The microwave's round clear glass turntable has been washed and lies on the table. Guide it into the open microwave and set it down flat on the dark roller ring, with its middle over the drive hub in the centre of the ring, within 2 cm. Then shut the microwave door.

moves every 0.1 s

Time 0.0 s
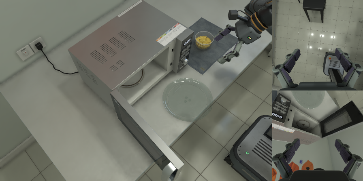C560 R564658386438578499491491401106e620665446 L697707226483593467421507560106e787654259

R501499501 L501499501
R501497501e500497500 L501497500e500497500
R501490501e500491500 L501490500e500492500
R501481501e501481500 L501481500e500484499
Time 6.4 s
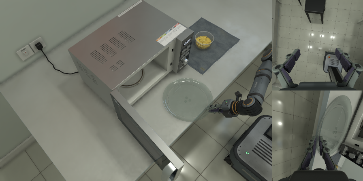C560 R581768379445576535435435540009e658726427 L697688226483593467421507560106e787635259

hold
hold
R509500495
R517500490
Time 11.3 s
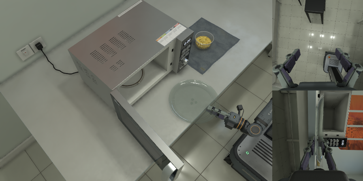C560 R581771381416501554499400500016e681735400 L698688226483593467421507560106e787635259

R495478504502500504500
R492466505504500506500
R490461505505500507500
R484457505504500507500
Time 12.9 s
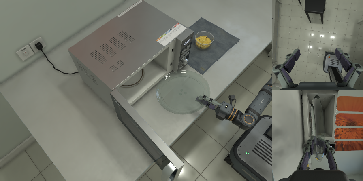C560 R563744383416494553505400497019e667734409 L697688226484593467421507560106e787635259

R454496503502500503500
R445496505502499503500
R440495509502499503500
R439495515
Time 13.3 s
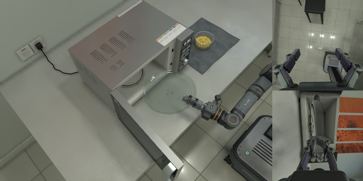C560 R544744384416493553506400496019e651733408 L697688226484593467421507560106e787635259

R441495523
R444496531
R448496537
R452497542
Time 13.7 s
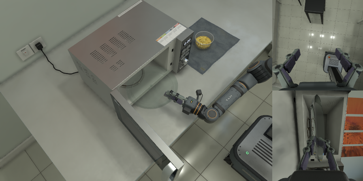C560 R522744393415493553506400496019e635728409 L697688226483593467421507560106e787635259

R454497545
R456497547
R457496547
R459496546
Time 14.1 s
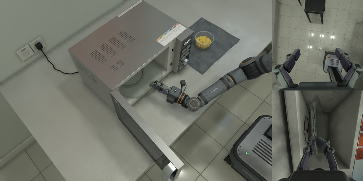C560 R504744409415493552506400496019e624721410 L697688227483593467421507560106e787635259

R464496542
R470496536
R479496527
R486495520
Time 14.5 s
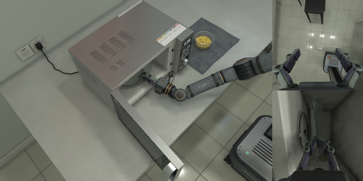C560 R491745422415492552506400496019e613715404 L697688227484593467421508560106e787635259

R494495511
hold
hold
hold
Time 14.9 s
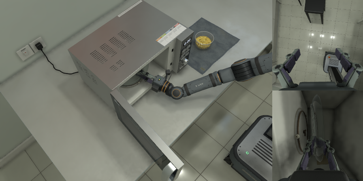C560 R489745425415493553506400497019e610712401 L697688227484593467421508560106e787635259

hold
R504494500502500503500
hold
R504496500500500500500
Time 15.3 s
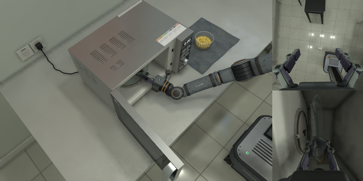C560 R489745425415493553506400496019e610712401 L697688227484593467421508560106e787635259

R503498501497501496500
R503500501494500491500
R504500501492500488505
R504498501490499486500
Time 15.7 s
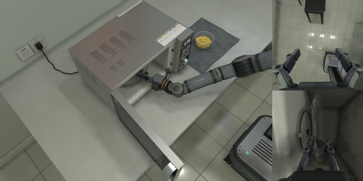C560 R489746426416509554492400505019e612713407 L697688227484593467421508560106e787635259

R502501500487499481510
R499499500486499479500
R497497501487499480506
R497496501487500481500
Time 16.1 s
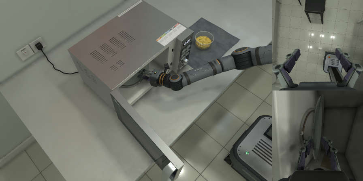C560 R488747426421537549468407519036e611708414 L697688227484593467421508560106e787635259

R498496501487500482500
R502497500487500481500
R505497497487500482500
R508497495488500484500
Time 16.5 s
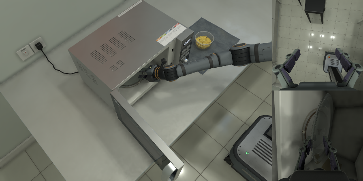C560 R488747426433561542448421533037e607702415 L697688227484593467421508560106e787635259

R511497493490500486500
R513496493493500490500
R514496491495500493500
R514499492497500496500
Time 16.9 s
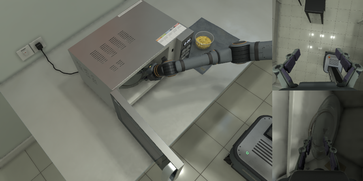C560 R492747423442573537438431539037e606699416 L697688227484593467421508560106e787635259

R513501492498500497500
R511506494
R510509495500500500500
R511509494501500503500
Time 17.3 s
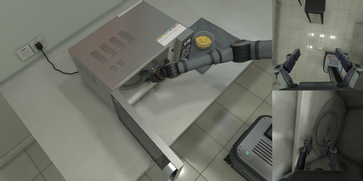C560 R496749421443574536438432539036e607700419 L697688227484593467421507560106e787635259

R513507493502500504500
R515503492503500505500
R514500492503500504500
R510499495502500503500
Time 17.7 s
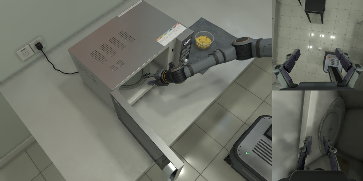C560 R501751418439569538442428536036e611702424 L697688227484593467421508560106e787635259

hold
R502499500
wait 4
R502497500
hold
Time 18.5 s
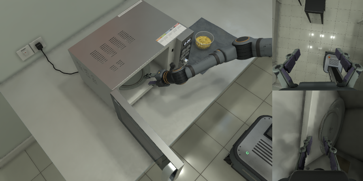C560 R501751418438568539442427536036e612702424 L697688226484593467421507560106e787635259

hold
R502498501
hold
hold
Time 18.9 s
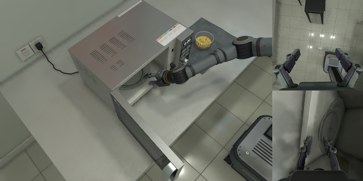C560 R501750418438568539442427536036e612701425 L697688226484593467421507560106e787635259

R497500503501500502494
R493501505502500503490
R491501506503500504500
R493500505
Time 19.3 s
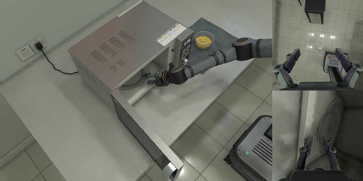C560 R499751419436566540444425535030e612703423 L697688226484593467421507560106e787635259

R497500504
hold
hold
R501498500500500501474
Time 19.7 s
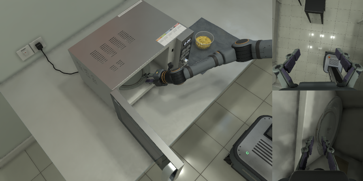C560 R498751420436565540445424534026e611703422 L697688226484593467421507560106e787635259

hold
hold
hold
hold
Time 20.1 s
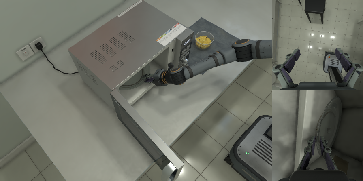C560 R498751420435564540445423534008e611703422 L697688226484593467421507560106e787635259

hold
hold
hold
R502502500501500502500
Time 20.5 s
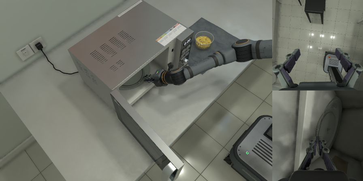C560 R498751420435564541445423534006e612703422 L697688226484593467421507560106e787635259

R503504500501500503500
R505505499501500503500
R506503498
R506501498
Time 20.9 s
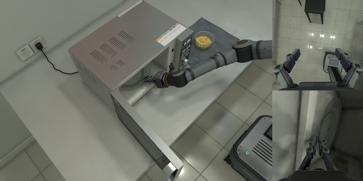C560 R499753419433561542447421531006e613705423 L697688226484593467421507560106e787635259

hold
R502499500
R501499500499501500500
hold
